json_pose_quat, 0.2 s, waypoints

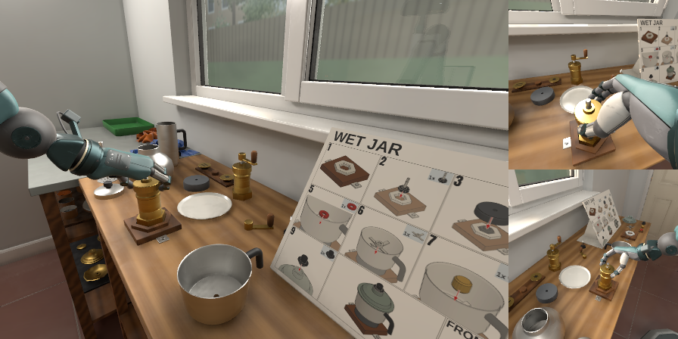R 561 70 909, 38 52 -77, 80 -60 0, 54, tips 13 12 124, 24 81 125, 6 81 125. Base. Camera 398 -480 1152, 62 70 -36, 75 -66 2
{"arm": {"position": [0.561, 0.070, 0.909], "rotation": [0.154, -0.840, -0.422, -0.305], "gripper": 0.054, "thumb": [0.013, 0.012, 0.124], "index": [0.024, 0.081, 0.125], "middle": [0.006, 0.081, 0.125]}, "base": [0.000, 0.000, 0.000]}

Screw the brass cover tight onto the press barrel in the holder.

{"arm": {"position": [0.562, 0.070, 0.909], "rotation": [0.134, -0.837, -0.477, -0.234], "gripper": 0.061, "thumb": [0.013, 0.007, 0.124], "index": [0.023, 0.085, 0.125], "middle": [0.006, 0.085, 0.125]}}
